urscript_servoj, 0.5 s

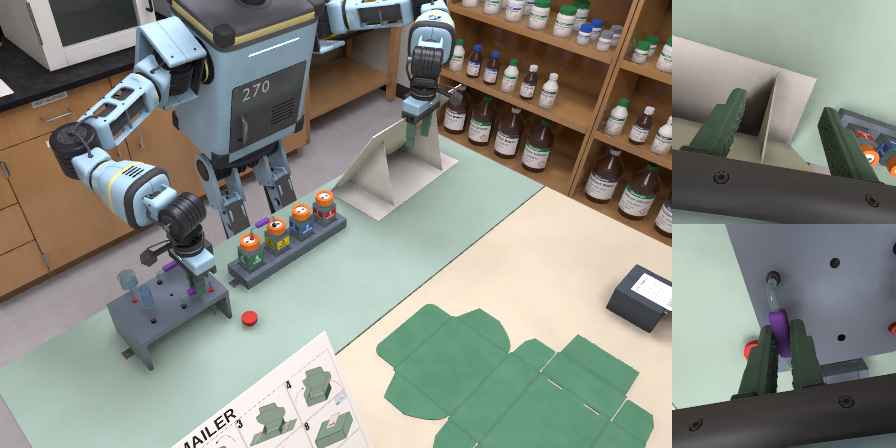R joints 76 73 -69 91 82 -85 107, 441 -504 131, 0 0 -100, -100 0 0, 12. L joints 120 32 -104 92 -76 84 -115, 503 159 261, 0 0 -100, 12 -99 0, 62. Torso joints 493. Base. Camera 1244 -887 1044, -53 54 -65, 70 71 2
servoj([1.3349, 1.2748, -1.2035, 1.5812, 1.4384, -1.4908, 1.8589]) # right
rq_move(227) # right
servoj([2.0962, 0.5557, -1.8223, 1.6036, -1.3297, 1.4664, -2.0151]) # left
rq_move(110) # left
set_torso([0.493])
set_base([0.000, 0.000, 0.0000])

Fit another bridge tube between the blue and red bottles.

servoj([1.4443, 1.2894, -1.1211, 1.6109, 1.4777, -1.6783, 1.8664]) # right
rq_move(255) # right
set_base([0.000, 0.000, -0.0001])
